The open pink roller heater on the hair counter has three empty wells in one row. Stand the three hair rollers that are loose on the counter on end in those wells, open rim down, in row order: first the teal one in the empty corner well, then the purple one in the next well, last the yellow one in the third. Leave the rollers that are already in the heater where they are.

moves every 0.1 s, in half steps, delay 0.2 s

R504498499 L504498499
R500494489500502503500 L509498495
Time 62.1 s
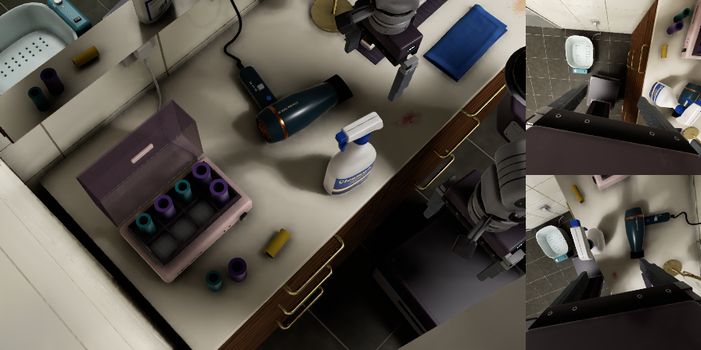C567 R547736396500600500442500581110e604640394 L573730316500600500442500581110e636651316

R498490472497506506497 L516498488
R494486446494512511500 L526498476
R488484419494518517488 L538498465
R480484402492522521500 L547498457
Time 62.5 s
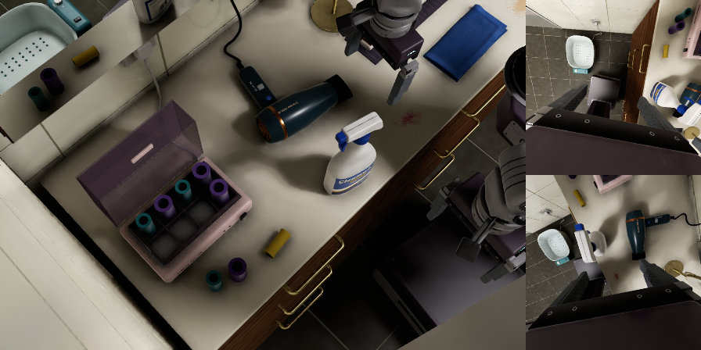C567 R546735391496600498446500584107e606639393 L576730314500600500442500581110e638649315

R473486394491524525491 L553500451
R465488394489524526500 L551500452
R459490394489522526490 L548498455
R452492398490518528500 L538498465
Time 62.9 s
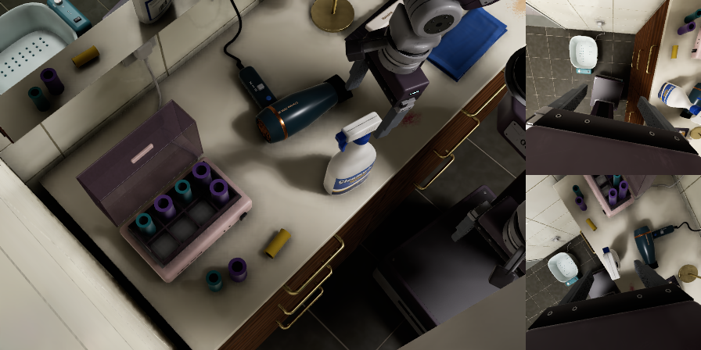C567 R540732370479598495461496592089e610639389 L586730304500600500442500581110e646645312

R444496402492516529490 L529498476
R436500404490516531500 L518500487
R430504410490514531490
R423506416490510531500
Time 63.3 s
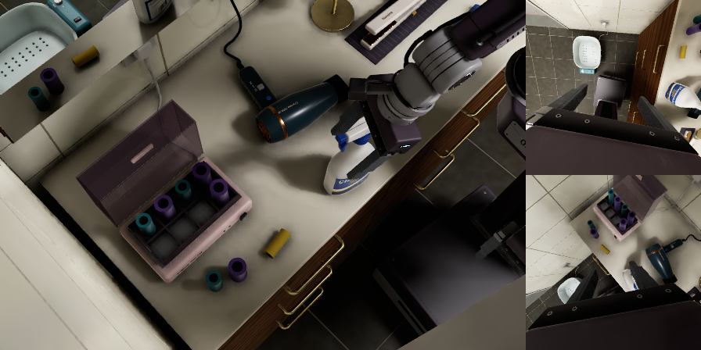C567 R529732349460591494474495596069e605641382 L592730299500600500442500581110e651643311

R417508422492506532493 L503498500
R412512429492504532500 L503498500
R409516434490502531500
R406522443490498531500
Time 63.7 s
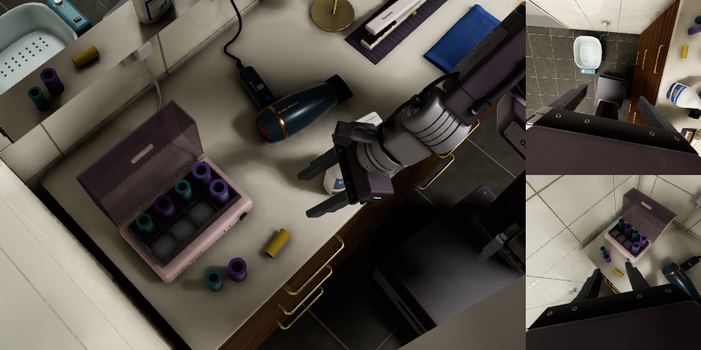C567 R509735331439579492482495598052e596647371 L592730299500600500442500581110e651643311

R403526451492496529500
R401530458490494528500
R399534465490494528500
R406542472491492525500
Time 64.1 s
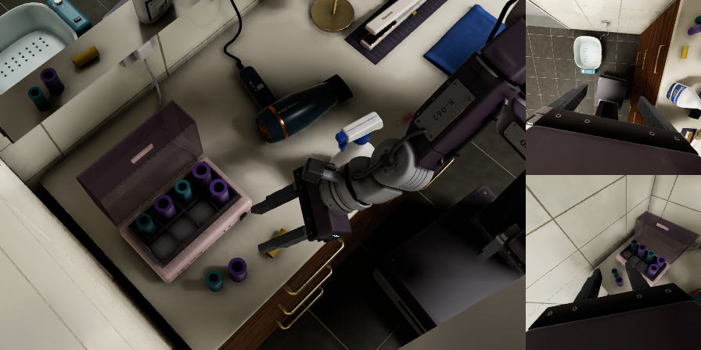C567 R492740322427567487480497598052e584658362 L592730298500600500442500581110e651643311

R415548478491492522500
R437548485494492517500
R462542491497496511500
R483526497498498507500
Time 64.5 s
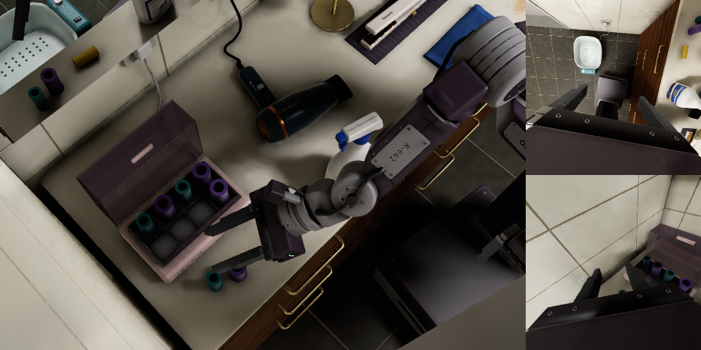C567 R474752316419555479475500597052e572673358 L592730299500600500442500581110e651643311

R496510501
R501500501
hold
hold
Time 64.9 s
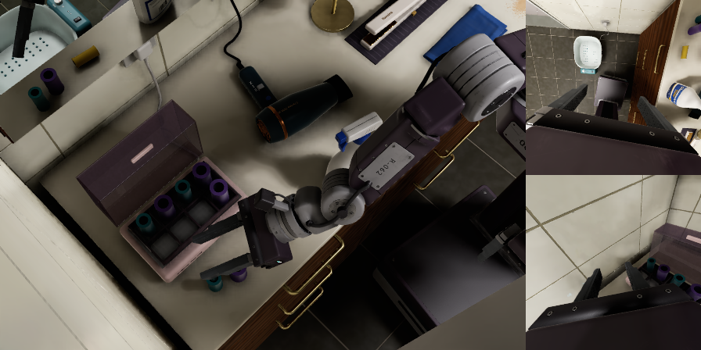C567 R472754316418553479475500597052e570677358 L592730299500600500442500581110e652643311

hold
hold
R504496502 L503498500
hold
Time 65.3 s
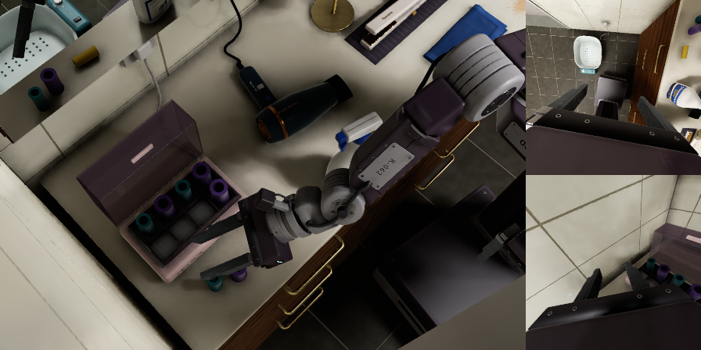C567 R472754316418553479475500597052e570677358 L592730299500600500442500581110e651643311

hold
L504498499
R501498501
L503498500
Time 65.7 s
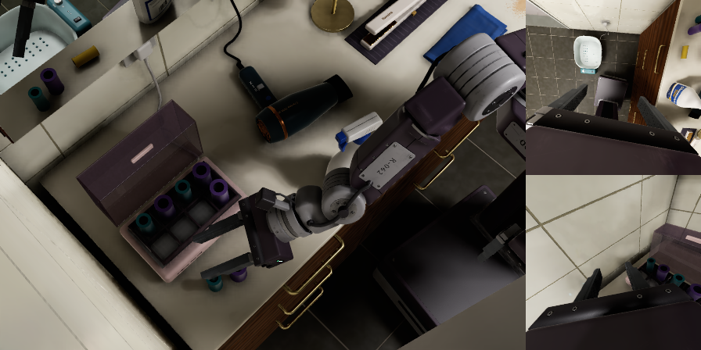C567 R472754316418553479475500597052e570677358 L592730298500600500442500581110e652643311

L501500501
R503506500e500510500 L501508501e499510499
R503520500e500524500 L503522500e500524500
R503536500e500538500 L503536500e500538500
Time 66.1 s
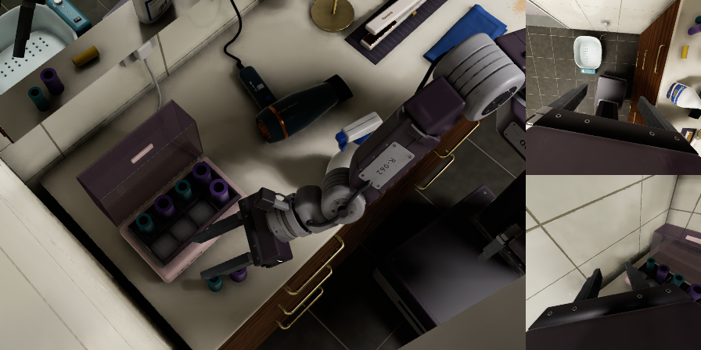C567 R472755316418553479475500597052e570678358 L592731298500600500442500581110e651643311

R503546500e497548500 L503546500e499544499
R503554500e496552498 L503554500e497546500
R501548501e497548500 L503548500e497544500
R501540501e499542501 L503542500e500542500
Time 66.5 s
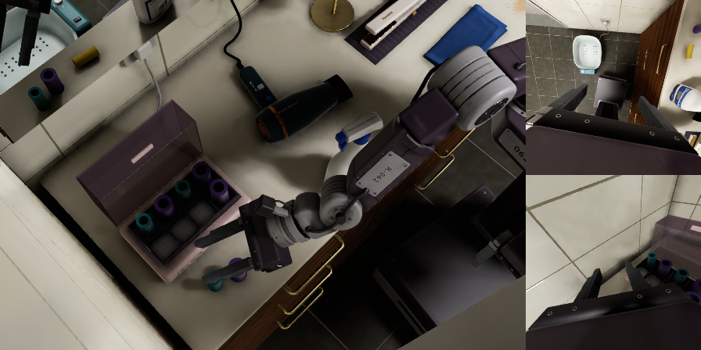C567 R472764316418553479475500597052e569687357 L592740298500600500442500581110e651652311

R504536502e500540500 L503538500e500542500
R504540502e500542500 L504540502e500542500
R503538500e500542500 L501538501e500542500
R501538501e499542501 L501540501e499542499
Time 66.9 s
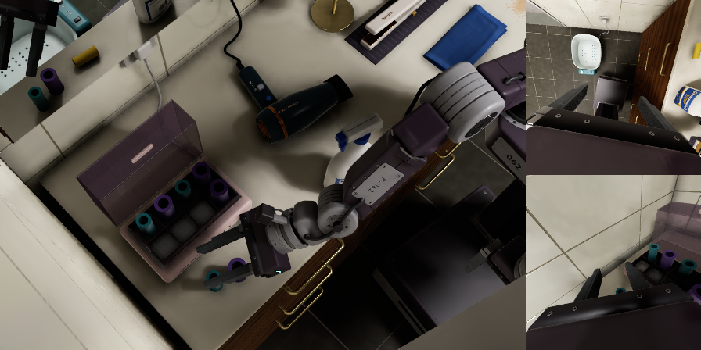C567 R472773316418553479475500597052e569696357 L592749298500600500442500581110e651660311

R503538500e500542500 L503540500e499542499
R503536500e500540500 L503538500e500542500
R503528500e503536503 L503528500e503542500
Re503522503 L503514500e503528500
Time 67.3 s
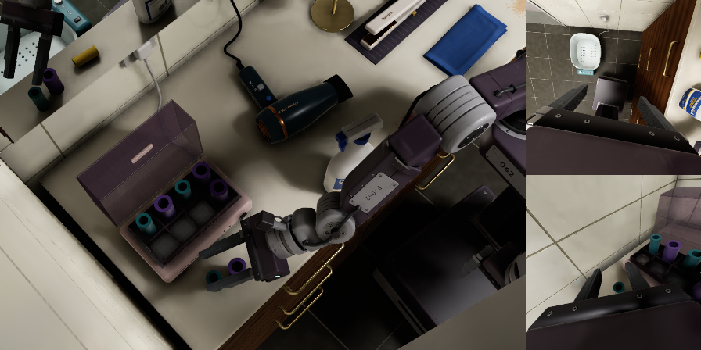C567 R472782316418553479475500597052e569704357 L592758298500600500442500581110e651669311

R501502501
hold
hold
R503500500
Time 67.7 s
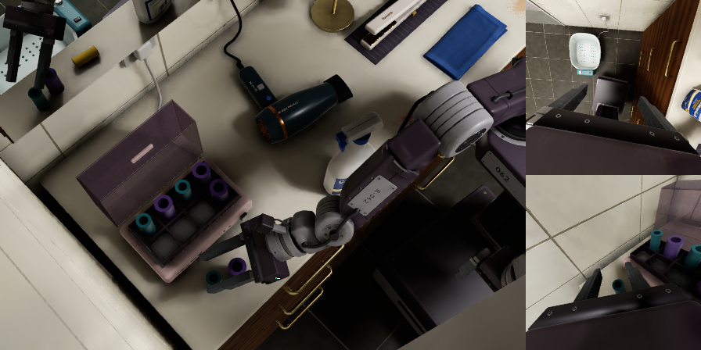C567 R472784316418553479475500597052e570707358 L592760298500600500442500581110e652673311

hold
R503504500500500500496
R501516501
R500532503500500500490
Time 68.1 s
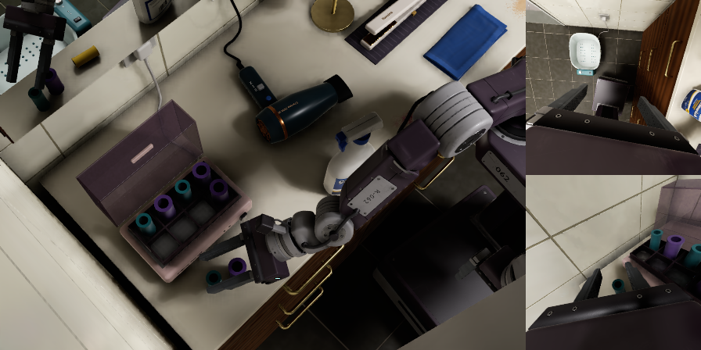C567 R472784316418553479475500597052e570707358 L592760298500600500442500581110e652673311

R500548503
R501556501500500500497
R501546501
R501530501
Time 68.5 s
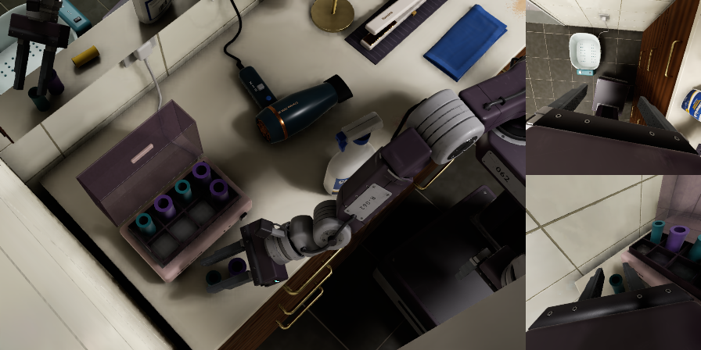C567 R472794317418553479475500597039e567714356 L592760298500600500442500581110e652673311

R504514502
hold
hold
hold
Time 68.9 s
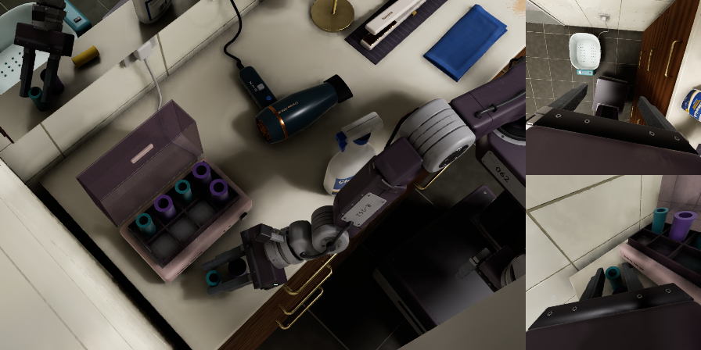C567 R472798317418553479475500597039e566717356 L592760298500600500442500581110e652673311

R501498501500500500496
hold
hold
R503498500500500500496
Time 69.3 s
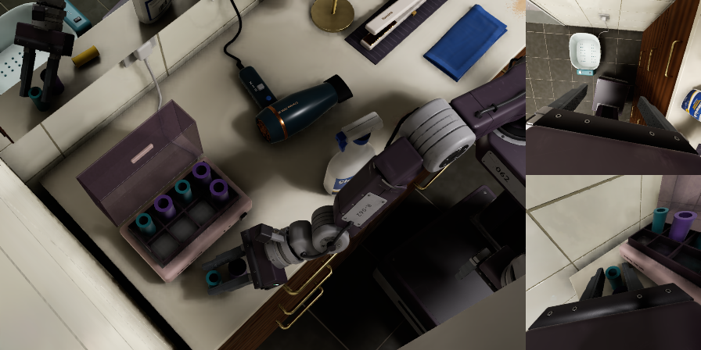C567 R472798317418553479475500597035e566717356 L592760298500600500442500581110e652673311

hold
R501498499500498500496
hold
R501498501500500500496
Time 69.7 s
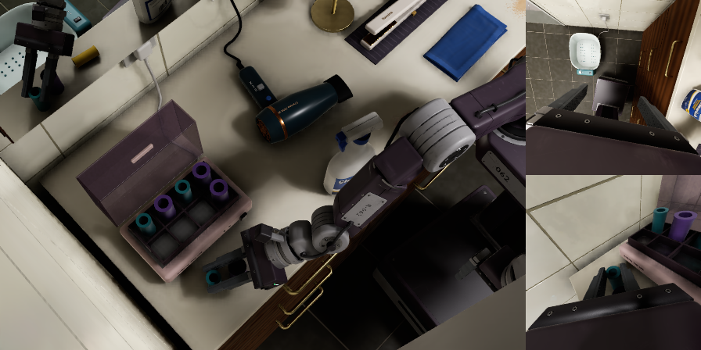C567 R472798317418553478474500597029e566717356 L592760298500600500442500581110e652673311

hold
hold
R503496500
R503486500
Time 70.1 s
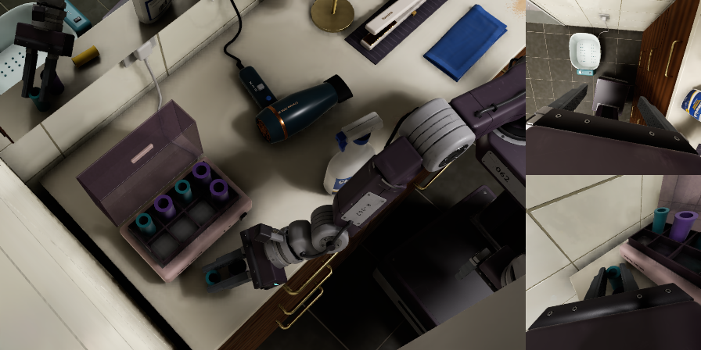C567 R472798317418553478474500597029e566717356 L592760298500600500442500581110e652673311

R503470500
R503444497500502500500
R502422496500504500500
R489410500500508500500
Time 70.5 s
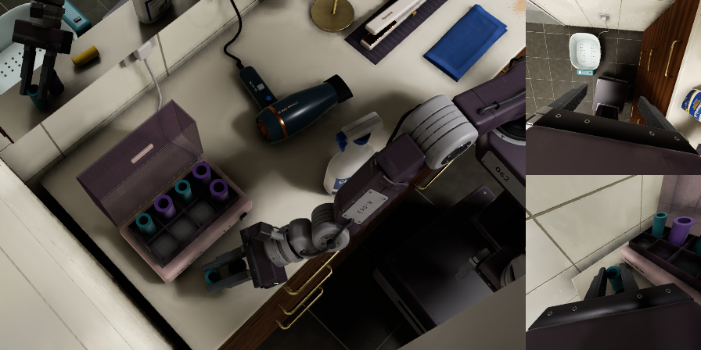C567 R472790316418553479475500597029e568713357 L592760298500600500442500581110e652673311

R468414510499514501500
R447438528499516501500
R427470548500516500500
R420496561500514500500
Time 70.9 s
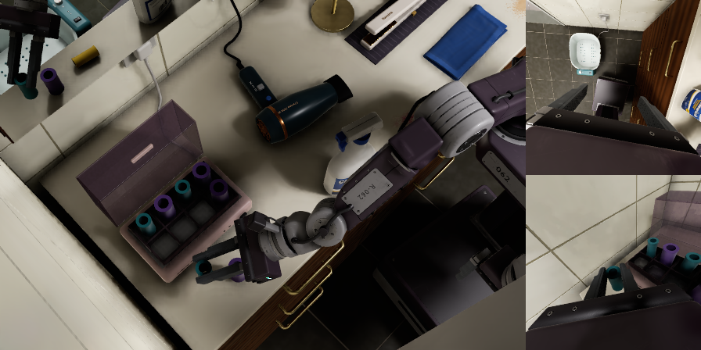C567 R466776318417553485483501599029e569708358 L592760298500600500442500581110e652673311

R423508563500510500500
R441514551501506501500
R463516534500504503500
R482512516
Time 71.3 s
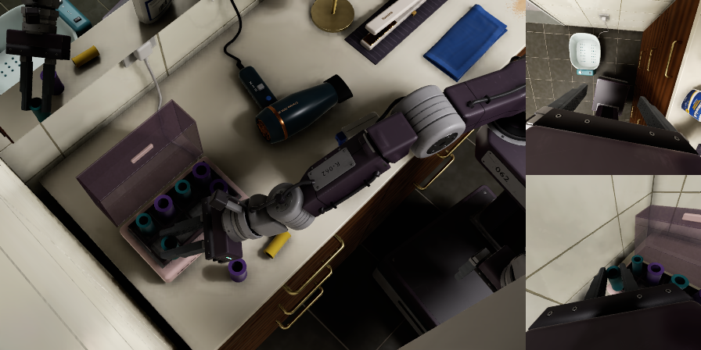C567 R449777331416554492491500600029e562719362 L592760299500600500442500581110e652673311

hold
hold
R504498502
hold
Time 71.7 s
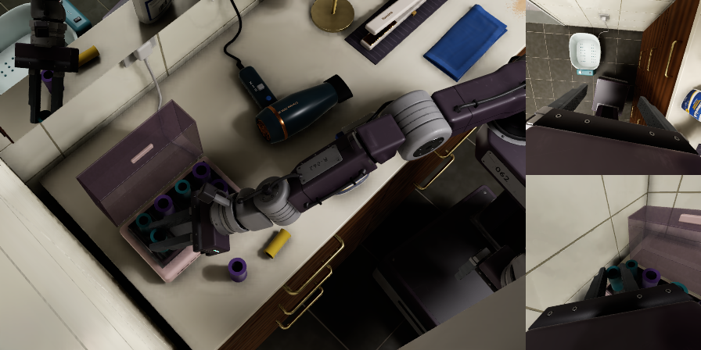C567 R447779332415553492491501600029e560723363 L592760298500600500442500581110e652673311

R504500502
R503508500501502499500
R503518500
R504524499
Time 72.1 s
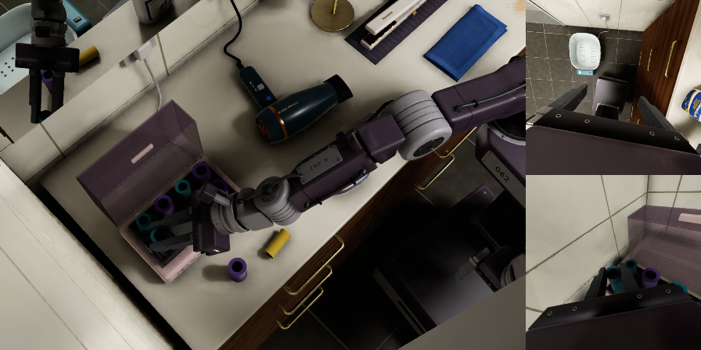C567 R447780332416554493492500600029e560724363 L592760299500600500442500581110e652673311

R504524502
R504518502
R504514502
R503510500
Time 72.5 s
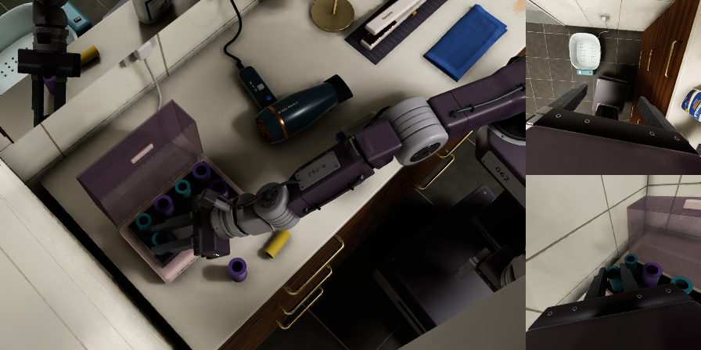C567 R447785333416554494492500600029e560727363 L592760298500600500442500581110e652673311

R503506500
hold
hold
hold
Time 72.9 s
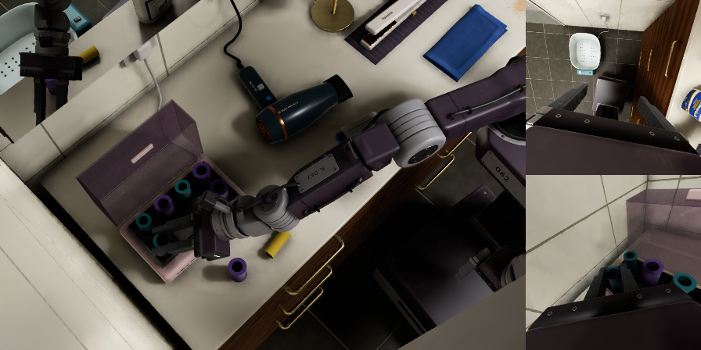C567 R447787333416553494492500600029e559729363 L592760298500600500442500581110e652673311

hold
R506498500
hold
R506498500
